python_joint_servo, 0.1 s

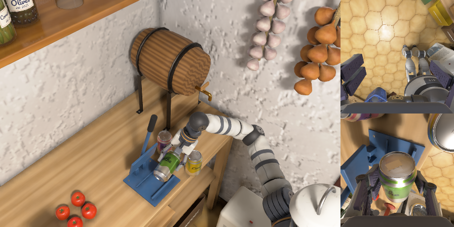R joints 148 90 82 104 -85 -95 136, 383 -463 128, 41 6 -91, -78 54 -32, 64. L joints 169 38 69 84 -45 -113 47, 344 221 288, 0 0 -100, 0 -100 0, 120. Torso joints 397. Camera 462 246 1137, -7 -69 -72, -100 8 2
right.servo_j([2.578, 1.576, 1.432, 1.809, -1.486, -1.663, 2.378])
right.gripper.move(0.064)
left.servo_j([2.957, 0.670, 1.205, 1.473, -0.793, -1.974, 0.813])
left.gripper.move(0.120)
torso.move(0.397)

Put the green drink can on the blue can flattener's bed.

right.servo_j([2.510, 1.579, 1.356, 1.772, -1.445, -1.472, 2.447])
right.gripper.move(0.062)
